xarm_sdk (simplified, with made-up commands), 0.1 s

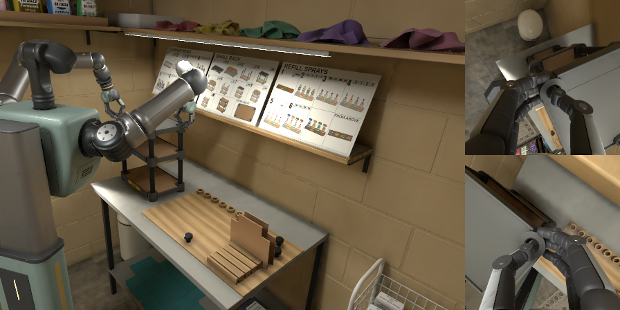R 657 -238 1166, 23 24 -94, 16 -97 -20, 6, tips 0 -12 144, 23 1 143, 0 12 146, -23 6 146. L 667 149 1162, 21 -15 -96, 54 -81 25, 7, tips 0 13 144, 23 1 143, 0 -12 146, -23 -6 146. Base. Camera -773 -829 1619, 91 21 -37, 25 -97 6
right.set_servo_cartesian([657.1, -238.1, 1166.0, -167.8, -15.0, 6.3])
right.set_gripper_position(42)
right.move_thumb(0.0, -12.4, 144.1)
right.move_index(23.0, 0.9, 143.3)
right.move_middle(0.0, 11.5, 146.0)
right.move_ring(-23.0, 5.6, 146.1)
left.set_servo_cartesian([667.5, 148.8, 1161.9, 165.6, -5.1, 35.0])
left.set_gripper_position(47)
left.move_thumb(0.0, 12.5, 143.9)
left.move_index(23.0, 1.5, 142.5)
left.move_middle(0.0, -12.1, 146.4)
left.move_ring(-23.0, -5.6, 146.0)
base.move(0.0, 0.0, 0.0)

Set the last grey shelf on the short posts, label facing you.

right.set_servo_cartesian([656.8, -236.3, 1165.0, -167.3, -15.2, 6.2])
right.set_gripper_position(0)
right.move_thumb(0.0, 12.0, 130.6)
right.move_index(23.0, -6.4, 139.7)
right.move_middle(0.0, -5.4, 138.1)
right.move_ring(-23.0, -11.3, 137.3)
left.set_servo_cartesian([666.8, 146.8, 1159.3, 165.4, -4.9, 35.2])
left.set_gripper_position(0)
left.move_thumb(0.0, -12.0, 130.4)
left.move_index(23.0, 4.6, 141.2)
left.move_middle(0.0, 6.9, 138.3)
left.move_ring(-23.0, 13.3, 136.1)
base.move(0.0, 0.1, 0.0)
